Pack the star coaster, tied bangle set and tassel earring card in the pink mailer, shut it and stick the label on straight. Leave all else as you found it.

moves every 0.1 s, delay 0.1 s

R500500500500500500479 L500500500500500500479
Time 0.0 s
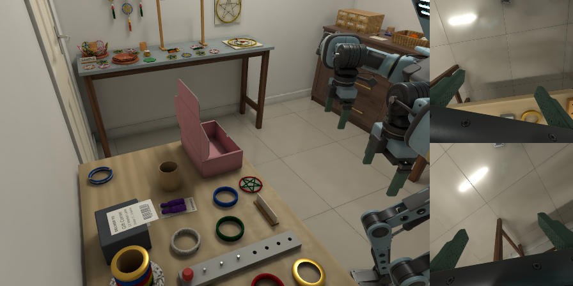C534 R600619463499600500503500400110e615578538 L601618385500600499504499400110e618575311

R494499513500502501500 L494499512500502501500
R485498534501504503500 L484498531500505501500
R479498548501506505500 L478497544500507501500
R478498551501506506500 L477496547501507502500
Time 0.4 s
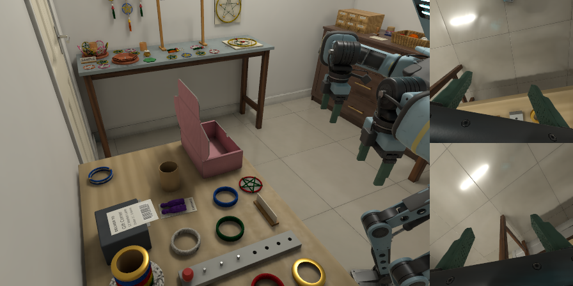C534 R596618473496600500499500400089e619579543 L596617393499600499499499400089e614575317

R479497549501506505500 L477496545501507503500
R478497548501506505500e529503523 L477497545501507503500e485495543
R478497549501506505500e528501520 L477497545501507502500e488494544
R478497550501507506500 L477496545501507502500e490496546
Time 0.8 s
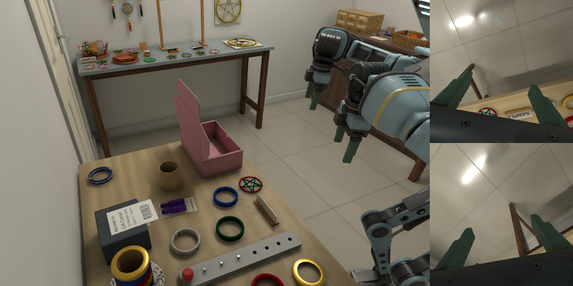C534 R586617495488599502489501401089e632581555 L586616413496600501488500401089e605573337

R478497549502507506500 L477496545500507503500e493497546
R478497549502506505500 L477497545500507503500e496497547
R478497549501506505500 L476497545501507502500e499497548
R479498549501506505500 L476497545501507502500
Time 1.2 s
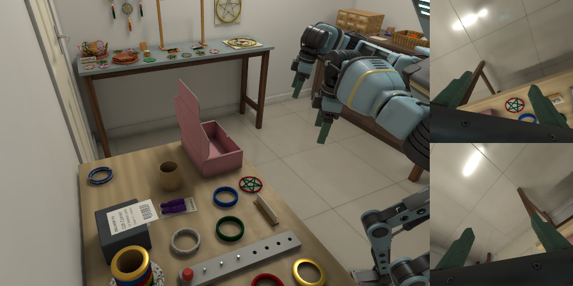C534 R576616517481598506479501402089e642583562 L576614433493600501477500403089e602572358

R479497549502506506500 L483498533501506502500
R478497549502506506500 L493499514
R478496549501507505500
R478496548501507505500
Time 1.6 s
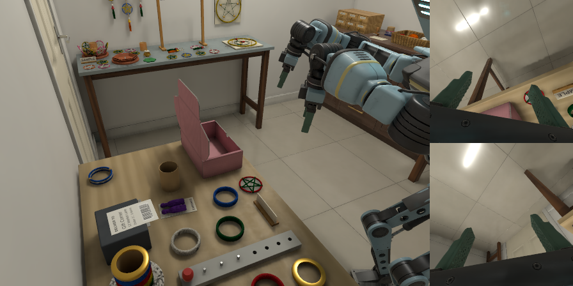C534 R567614539474596509470501405089e648584564 L570613445492600502471500404089e603572373

R478497549502506506500
R478497550502506506500
R484498536501505504500
R493499514
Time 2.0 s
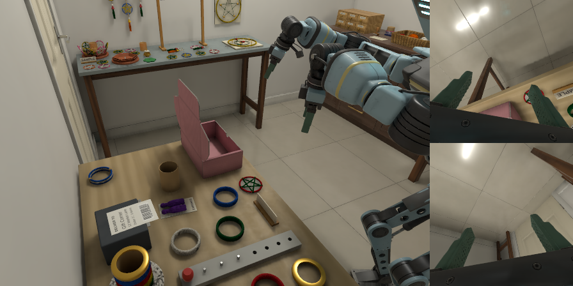C534 R558613561468594514461500408089e648585564 L570613445492600503471500404089e603572373

R498499501
L500500500
hold
hold
hold
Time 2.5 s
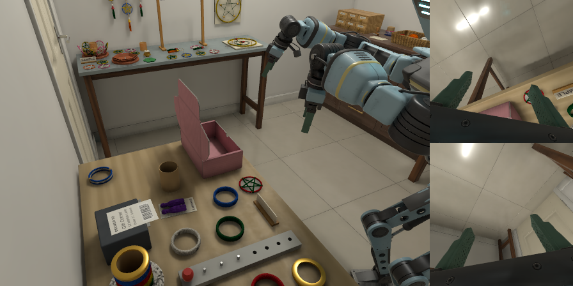C534 R557613562468594514460500408089e648585564 L570613445492600503471500404089e603572373

R499500499
hold
hold
hold
B502498501
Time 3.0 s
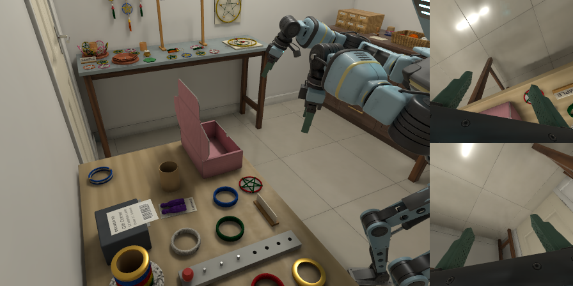C534 R557613562467593514460500408089e647585564 L570613445492600503471500404089e603572373

B506494504
B512488508
B518483513
B524478516
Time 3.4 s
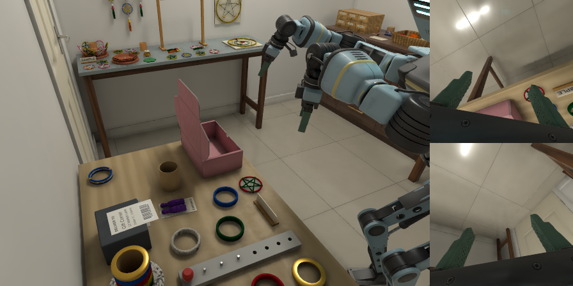C534 R551613563467593514462500408089e643585566 L566613446491600503472500404089e601572374

B529473519
B532470521
B534468523
R500500500 B536466524
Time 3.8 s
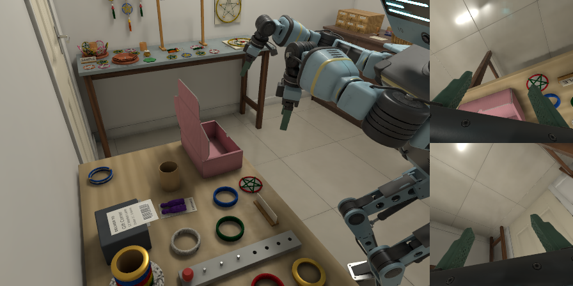C534 R529613565466593512467500405089e622585573 L551613449491600502478500402089e591572379

B537466525
B536466525
B534468523
B531471521
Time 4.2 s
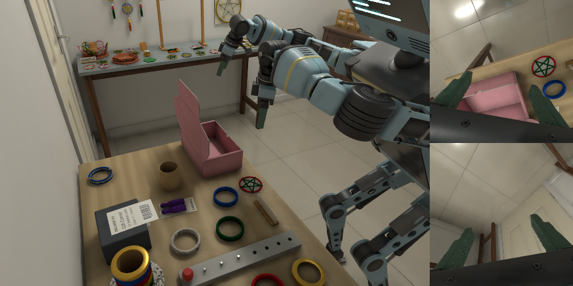C534 R502613566466594509475500403089e595585581 L533613452491600502486500401089e578572386

B527475518
B523479515
B517483512
B511489508
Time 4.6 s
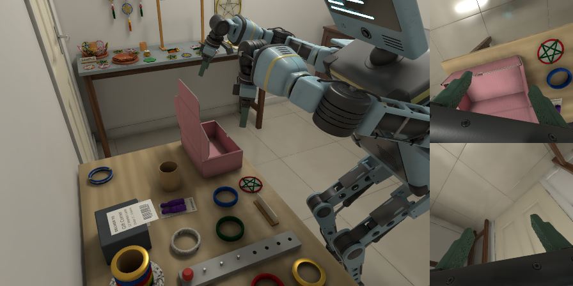C534 R483613565465594507480500402089e573585586 L520613453491600501491500400089e568572390

B505495504
B501498502
B500497504
B499494508
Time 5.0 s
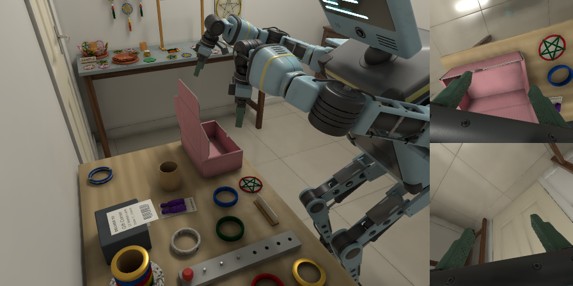C534 R479613565465593507481500402089e567585587 L518613453491600501493500400089e565572391

B499491513
B500487518
B500484521
B499482525
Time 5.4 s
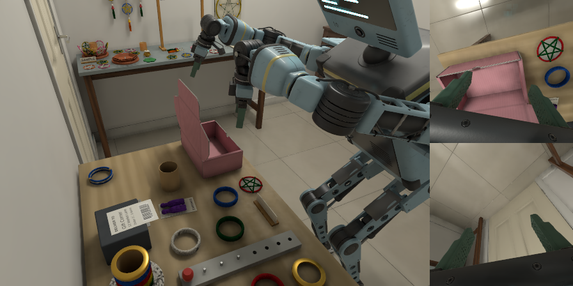C534 R474613561465593505486500401089e562585587 L517613451491600501497500400089e567572391

B499480528
B499477532
B499475535
B499473538
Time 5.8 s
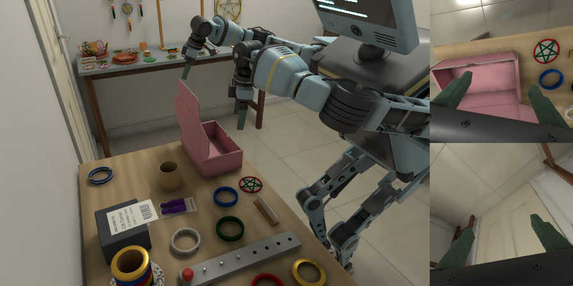C534 R463613554465593502495500400089e550585588 L517613449491600500506500400089e572572393

B499470541
B499468544
B498467546
B498466548
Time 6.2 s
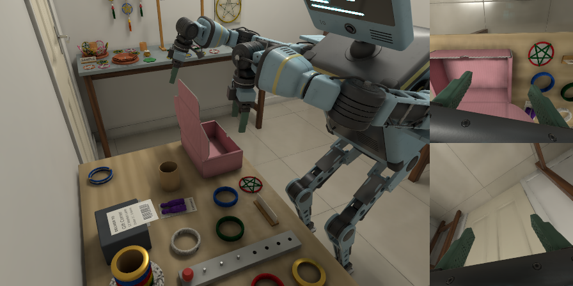C534 R450613542465594497508500400089e531585587 L516613445491600499519500402089e578572396

B499464550
B499463551
B499462552
B499462553
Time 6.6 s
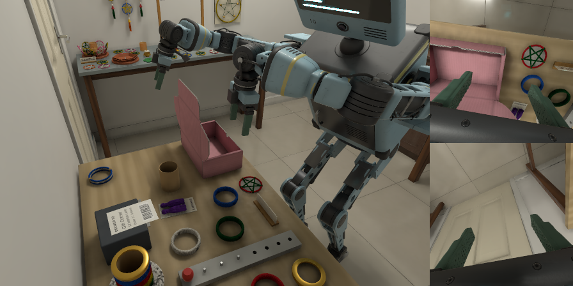C534 R436613526466594492523500403089e510585583 L517613440492600497534500406089e586572401

B499462554
B499461555
B499461555
B499461554
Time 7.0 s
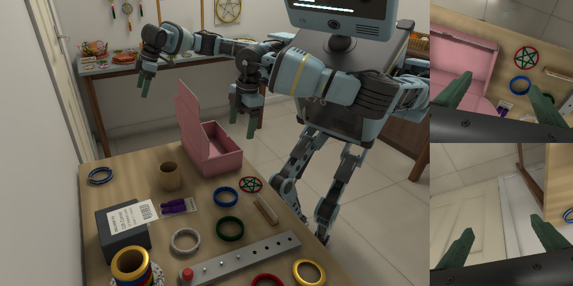C534 R424613505467594486539500408089e488585574 L519613434492600496549500413089e592572408

B499462553
B499463551
B499464550
B499465549
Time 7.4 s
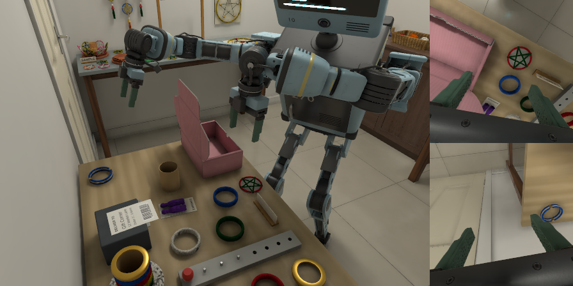C534 R416613484470594481553500416089e467585562 L521613429493600495563500422089e598572416

B499466547
B499468545
B498470542
B498472539
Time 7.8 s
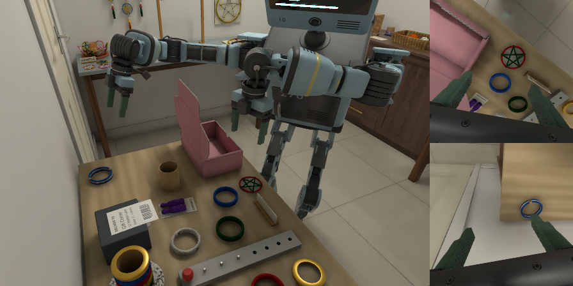C534 R412613465473594477565500424089e451585549 L523613426494600494573500432089e602572423

B499474537
B499476534
B499478530
B499481526
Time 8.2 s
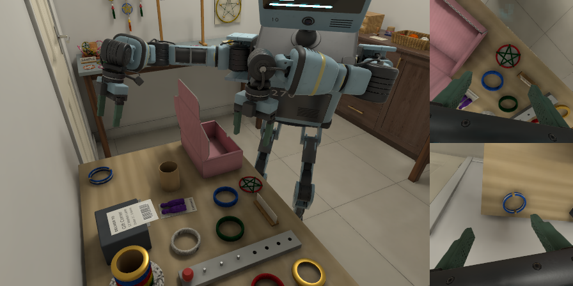C534 R410613450476594474573500432089e440585537 L525613423495600493580500440089e604572429

B499484522
B499487519
B499489515
B500492511
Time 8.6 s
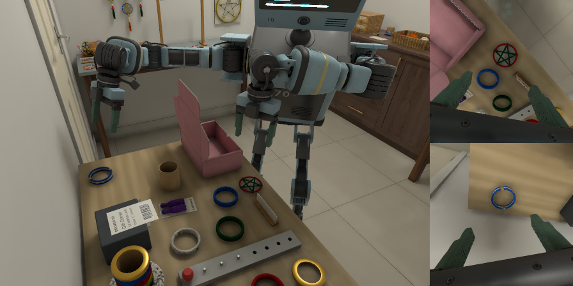C534 R410613440478594473577500437089e434585529 L527613421495600493584500446089e605572433

B500495506
hold
hold
hold
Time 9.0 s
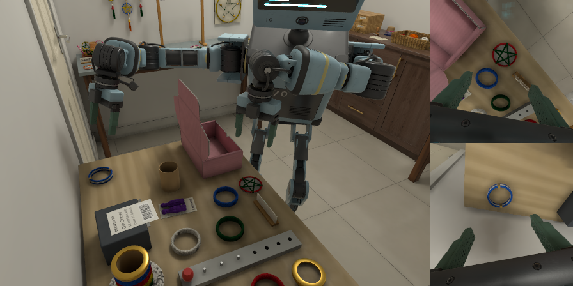C534 R410613438478594472578500438089e432585527 L527613421495600493585500447089e605572435

hold
hold
R497518497 L501518499
R493536493 L502537498
R491544491500501500500 L503544497500501500500
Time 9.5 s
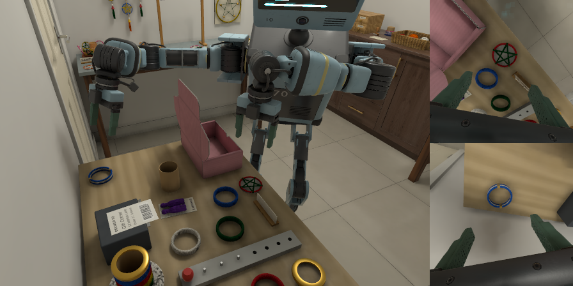C534 R410616438478593472578500438089e432586527 L527616421495600493585500447089e605573434

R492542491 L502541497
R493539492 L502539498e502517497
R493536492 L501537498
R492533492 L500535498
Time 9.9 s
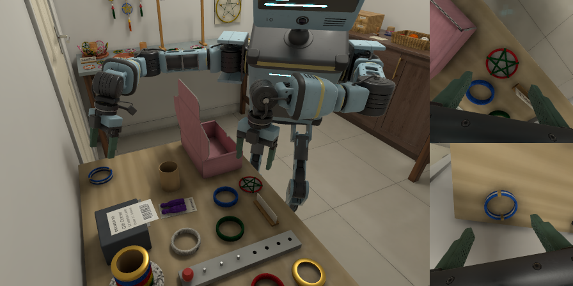C534 R406634434478594473578500437089e432590525 L528635420495600493584500446089e607583432

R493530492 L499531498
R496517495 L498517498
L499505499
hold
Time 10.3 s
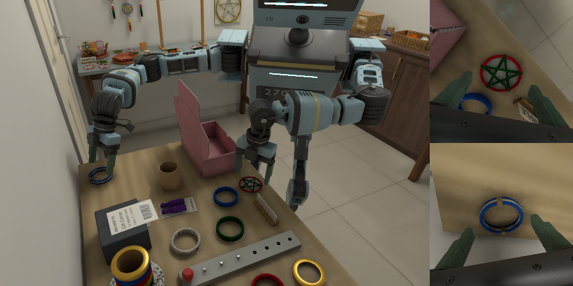C534 R404647431478594473578500437089e433594521 L528647419495600493584500446089e607590432

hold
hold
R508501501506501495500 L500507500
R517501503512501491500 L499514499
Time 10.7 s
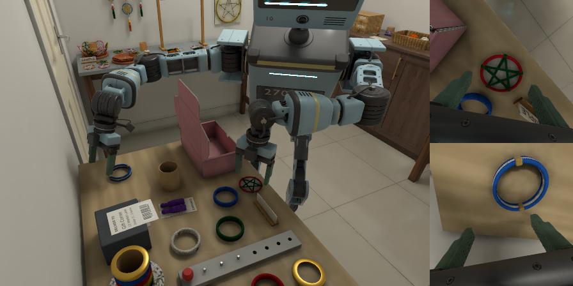C534 R404646431478593472578500437089e433594521 L528647419495600493584500446089e607590432

R521500502514500489500 L499517498
R519500502513500489500 L499516499
R512500502508500493500 L499511500
L499505500
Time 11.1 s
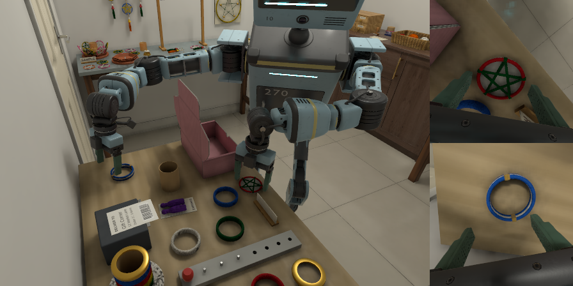C534 R412647432493599491577500437089e435594512 L528654418495600493585500447089e606594432

hold
hold
R500500500 L501500500500500500482
hold
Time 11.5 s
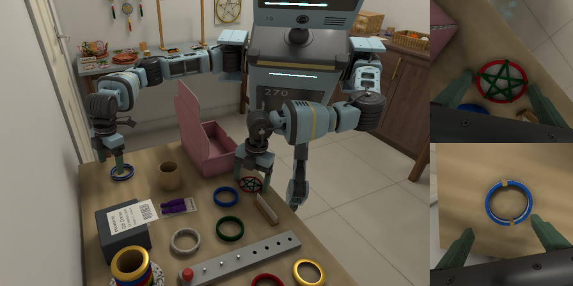C534 R413647432495600493578500437089e436594511 L527655418495600493584500446089e606595432

L500500500
hold
hold
hold
R513501504
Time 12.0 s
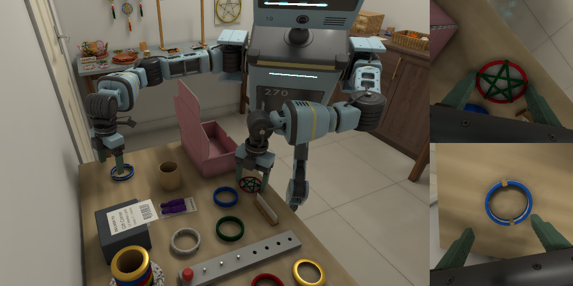C534 R413647432495600493577500437089e436594511 L528655418495600493584500446076e606595432

R525501507e495497512
R519501505 Le499497499
hold
hold
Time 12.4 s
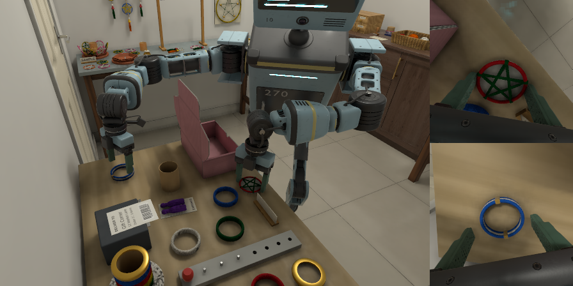C534 R420647434494600493577500437089e434593514 L528655418495600492584500446076e606594432

hold
R500506499
R499513498
R498517498
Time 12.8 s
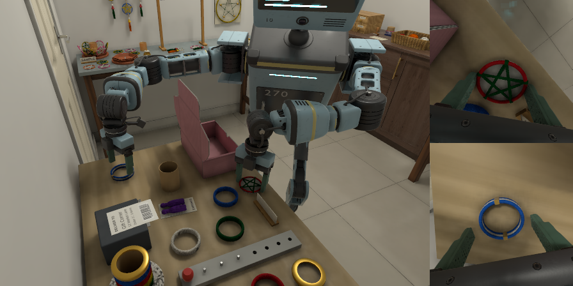C534 R420649434494600493577500437089e434593514 L528655418495600493584500446076e606594432

R499516499
R500511500
R500506500
hold
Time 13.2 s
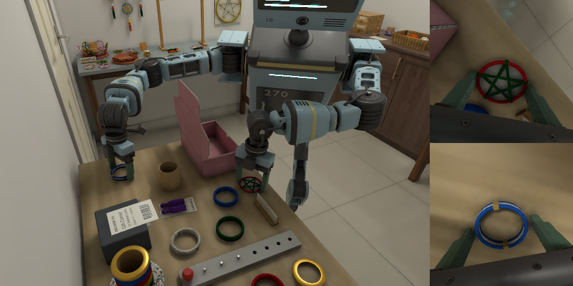C534 R419655433495600493578500437089e435596513 L528655418495600493584500446076e606594432

hold
R500500500500500500482
hold
hold
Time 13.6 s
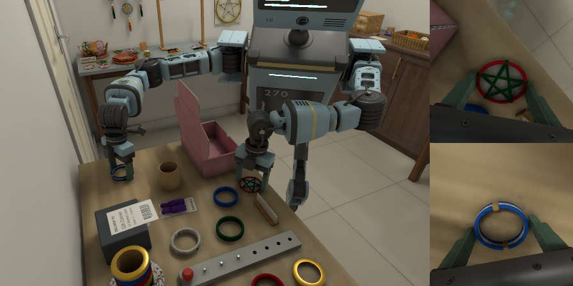C534 R419655433495600493578500437077e435596513 L528655418495600493584500446076e606594432

hold
hold
R500500500500500500494
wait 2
R501482501 L501479501
R502464503 L503459503
R503457508 L507453508
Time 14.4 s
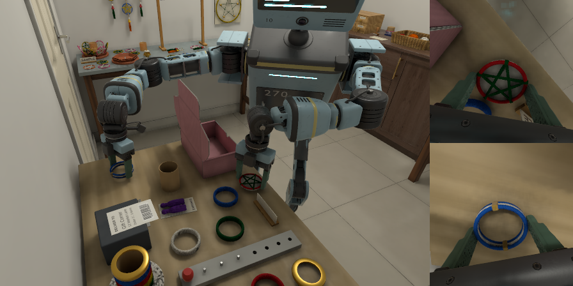C534 R419650433494600493577500437076e435595514 L528649418495600493584500446076e606592432

R503461512e497485509 L511459514500499499500e512476497
R502463518 L518465521500496499500e517478496
R503465524 L525471529500493500500e522480495
R503466528 L529475534501493500500
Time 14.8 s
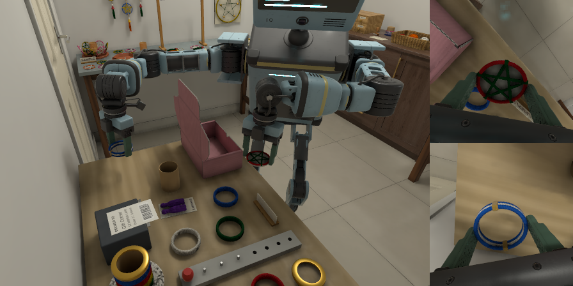C534 R420632440494600493578500437076e433589519 L534632426496600492587500450076e612582430

R503469528 L531477536501493500500
R502482518 L532478537501492499500
R501494506 L530479535501493499500
L518488521501496499500
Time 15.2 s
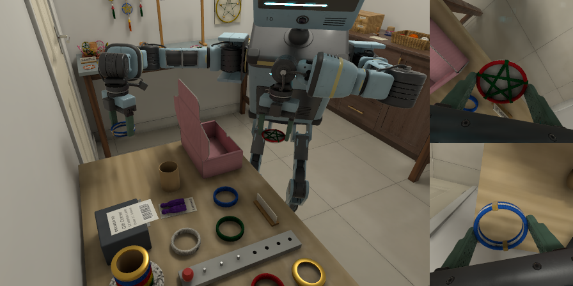C534 R422622450494600493578500437076e431586528 L548621442496600491592500460076e623575429

L506496507
hold
hold
hold
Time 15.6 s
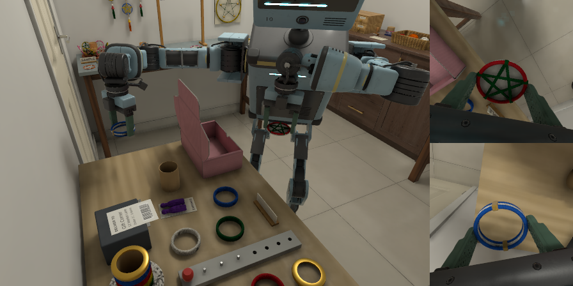C534 R422622450494600493578500437076e431586528 L551619446497600492593500462076e625573428

B501503494
B503507484
B505511472
B508515461
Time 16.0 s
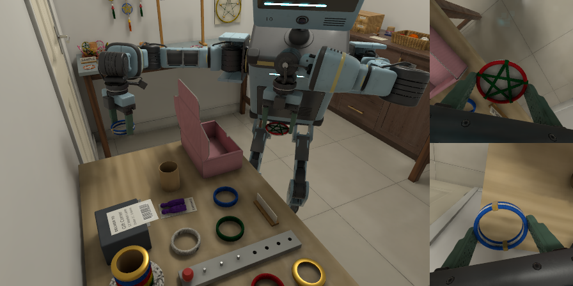C534 R420622454494600493575500434076e432586530 L549619446497600492591500459076e624573427

B510519451
B512522443
B513524436
B514527430
